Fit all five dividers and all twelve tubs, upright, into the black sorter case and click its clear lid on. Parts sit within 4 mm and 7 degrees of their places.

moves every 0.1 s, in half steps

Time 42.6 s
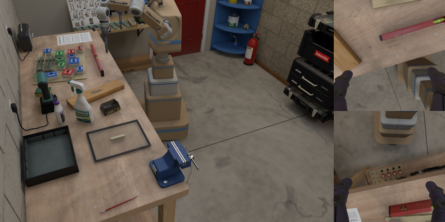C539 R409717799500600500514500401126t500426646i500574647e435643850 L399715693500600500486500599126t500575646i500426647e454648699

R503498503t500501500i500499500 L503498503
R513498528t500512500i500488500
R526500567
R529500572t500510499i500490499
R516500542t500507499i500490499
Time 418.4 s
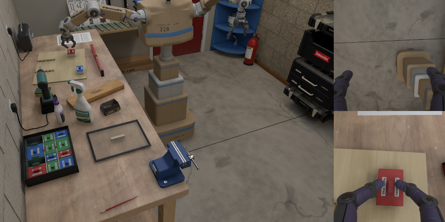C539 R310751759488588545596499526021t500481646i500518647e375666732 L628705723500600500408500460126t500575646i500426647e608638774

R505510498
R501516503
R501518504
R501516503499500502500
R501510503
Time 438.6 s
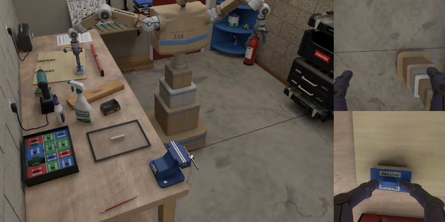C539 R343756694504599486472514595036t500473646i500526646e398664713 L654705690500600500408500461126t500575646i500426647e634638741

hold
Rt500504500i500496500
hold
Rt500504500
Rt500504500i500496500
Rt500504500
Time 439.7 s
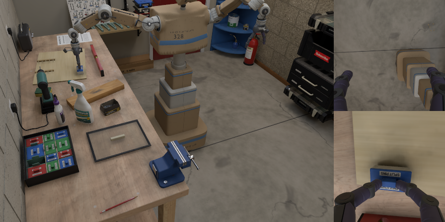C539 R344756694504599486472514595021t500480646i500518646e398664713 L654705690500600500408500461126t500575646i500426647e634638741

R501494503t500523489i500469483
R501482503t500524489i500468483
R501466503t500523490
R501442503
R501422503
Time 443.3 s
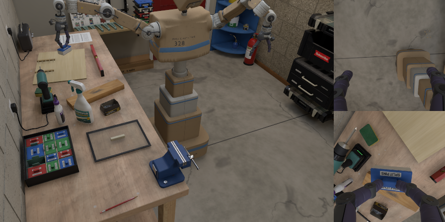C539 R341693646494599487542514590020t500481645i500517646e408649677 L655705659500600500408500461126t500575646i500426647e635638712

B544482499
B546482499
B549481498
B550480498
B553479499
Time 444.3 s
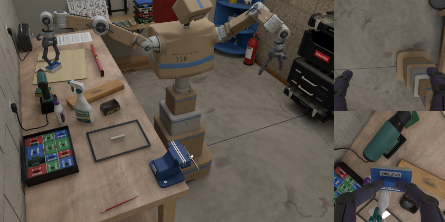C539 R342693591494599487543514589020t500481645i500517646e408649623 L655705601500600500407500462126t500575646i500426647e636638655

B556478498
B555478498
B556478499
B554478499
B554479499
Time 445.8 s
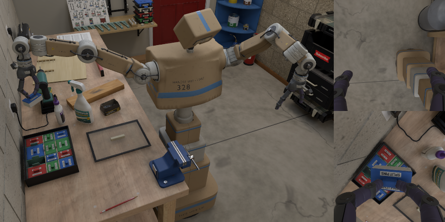C539 R341693516494599487544514589020t500481645i500517646e408649545 L654705521500600500407500463126t500575646i500426647e636638575

B527489499
B524490499
B521492500
Ri500469484 B517493500
B513495500
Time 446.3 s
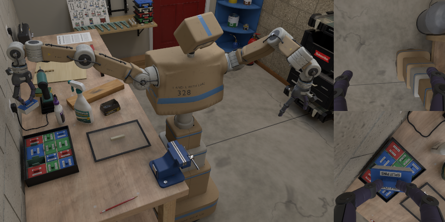C539 R341693504494599487544514588020t500481645i500517646e408649533 L654705509500600500407500463126t500575646i500426647e636638562

B509496499
B506498499
hold
hold
hold
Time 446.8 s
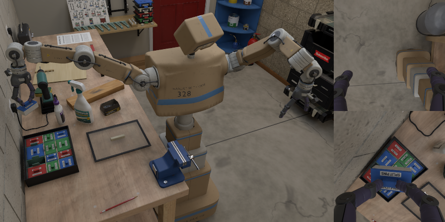C539 R341693503494599487545514588020t500481645i500517646e408649530 L654705507500600500407500464126t500575646i500426647e636638559

hold
hold
R505508493500506500500
R506520483500514500500
R509538469499522502500
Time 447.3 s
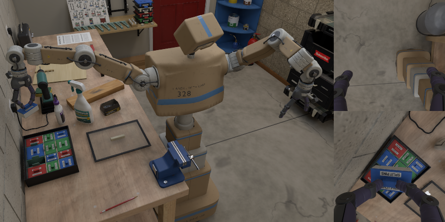C539 R341696500493599488550514585020t500481645i500517646e409648529 L654705507500600500407500464126t500575646i500426647e636638558

R511554457499530502500
R515570442497538501500
R515580431497544501500
R517590425497550501500
R516590427499550502500
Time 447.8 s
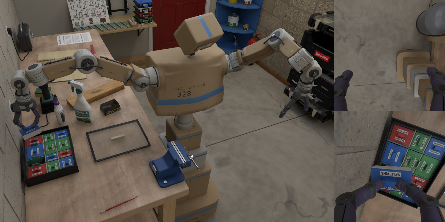C539 R345717483488599491578515561020t500481645i500517646e412649520 L654705506500600500407500464126t500575646i500426647e636638558

R515584431499546502500
R514580439497540501500
R511576459497528501500
R507570481497516501500
R501554496
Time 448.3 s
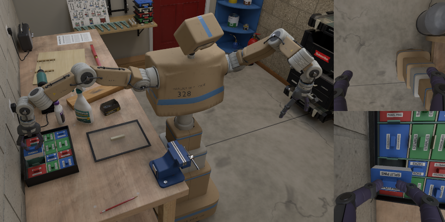C539 R347738472485599494591516539020t500481645i500517646e411659510 L654705506500600500407500464126t500575646i500426647e636638559

R502538501
R501518503
hold
R503496503
hold
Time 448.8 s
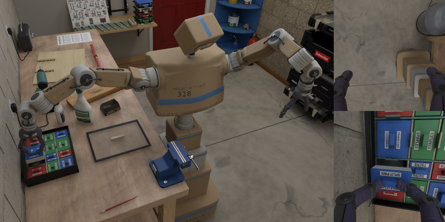C539 R347742471485599494591516539020t500481645i500517646e410662510 L654705506500600500407500464126t500575646i500426647e636638559

hold
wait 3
R504494501
hold
hold
hold
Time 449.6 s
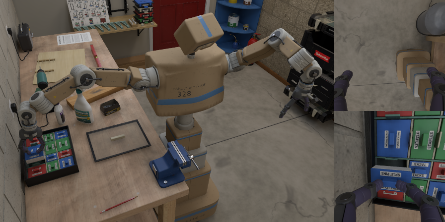C539 R347742471485599494591516539020t500481645i500517646e410662510 L654705506500600500407500464126t500575646i500426647e636638559

R492500510
R484504513501500498500
R489510513
R495512507500500500500
R503518503
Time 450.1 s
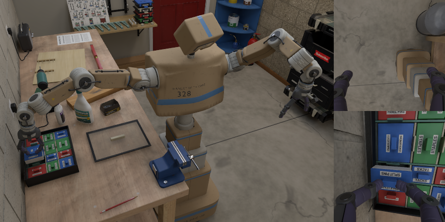C539 R345745473486599494591515539020t500481645i500517646e408666510 L654705506500600500407500464126t500575646i500426647e636638559

R503524503t500523489i500469485
R503532503
R501536504
R501536504
R502532505
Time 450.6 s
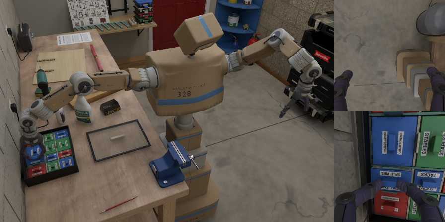C539 R345754473486599494591515539020t500482645i500518646e407670509 L654705506500600500407500464126t500575646i500426647e636638559

R503522503
R503512503
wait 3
Rt500512496i500483494
Rt500501500i500499500
Rt500498500i500502500
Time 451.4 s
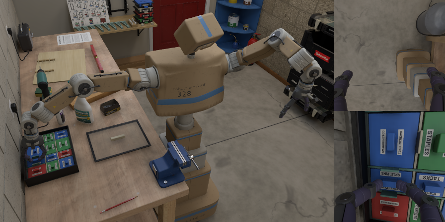C539 R345757473486599494591515539021t500480646i500518646e406673509 L654705506500600500407500464126t500575646i500426647e636638559

Rt500497499i500503500
hold
R501498503
R503488503i500503500
R503472503t500501500
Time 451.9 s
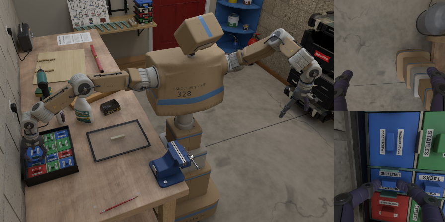C539 R345757473486599494591515539027t500477645i500520646e407672509 L654705506500600500407500464126t500575646i500426647e636638559

R511458504i500503501
R526456510501500498500t500500501
R553464519501500496500t500499501
R579478529502500494500
R602488535502500494500t500499501
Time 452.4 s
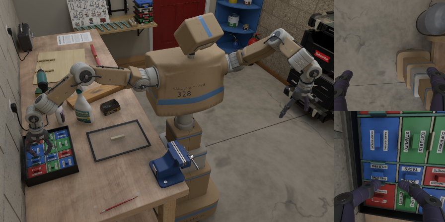C539 R355749475488599494591514539030t500477646i500523647e409658514 L654705506500600500407500464126t500575646i500426647e636638559

R622494540505500493500
R635494543505500491500t500499500
R640494543504500489500e533438533
R638496542504500489500
R636496541504500489500
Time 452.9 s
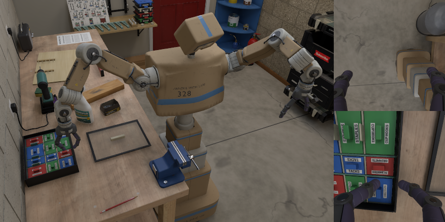C539 R387748486493600497592507539031t500476646i500523647e417640525 L654705507500600500407500464126t500575646i500426647e636638559

R630496541504500489500e511476540
R617496536503500491500e489498547
R590496529505500493500e476514542
R567496520e476518530
R540498513501500496500e484514513
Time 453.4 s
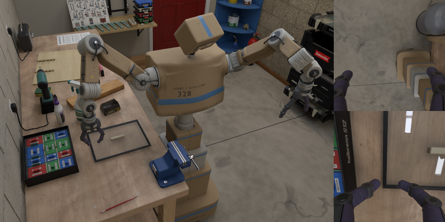C539 R413748494499600499592501539031t500476646i500523647e415638536 L654705507500600500407500464126t500575646i500426647e636638558

Re492508504
hold
R501496503
hold
B498503501
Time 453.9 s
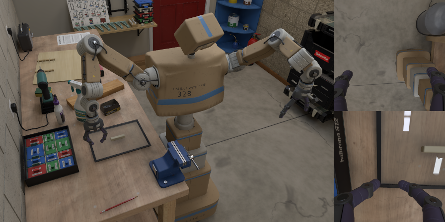C539 R416748495500600500592500539031t500476646i500523647e414639537 L654705506500600500407500464126t500575646i500426647e636638558

B493512502
B486524504
R505494508500500500500 B480535506
B476542507
B474544507
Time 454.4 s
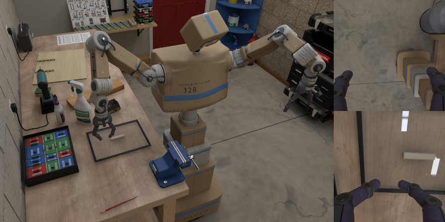C539 R427748505500600500591500541031t500476646i500523647e425639547 L665705521500600500407500462126t500575646i500426647e646638573

B474543507
B478536506
B485525504
B493513502
hold
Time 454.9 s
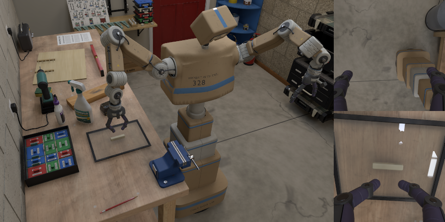C539 R439748518500600500591500542031t500476646i500523647e436639558 L677705538500600500408500461126t500575646i500426647e656638588

hold
hold
hold
hold
hold
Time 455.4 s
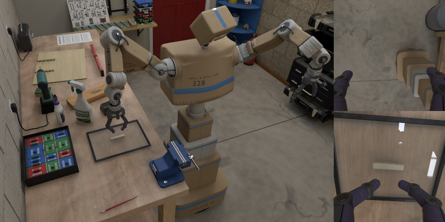C539 R439748518500600500591500542031t500476646i500523647e436639559 L677705537500600500408500461126t500575646i500426647e657638588

hold
R493502512500502500500t500496500i500505500
R486510520500504500500t500484500i500517500
R485524522500504500500t500473500i500528500
R489536517500504500500t500476500i500525500
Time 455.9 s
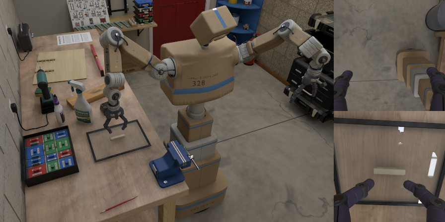C539 R436751520501600500591499540062t500460646i500538647e435641560 L677705537500600500408500461126t500575646i500426647e657638588

R497538509
R501532504
R501518504t500498500
hold
R501496503
